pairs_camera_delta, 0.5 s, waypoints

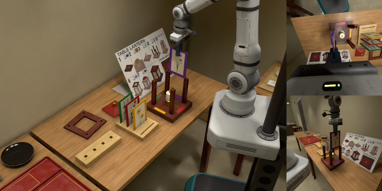R 181 -217 1701, -1 79 61, -64 47 -61, 2. Base. Camera 1193, 0 -79 -61

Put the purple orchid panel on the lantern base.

position x=+0 y=+81 z=+64 grip=-2 | base forward=+0 left=+0 turn_left=+0.0
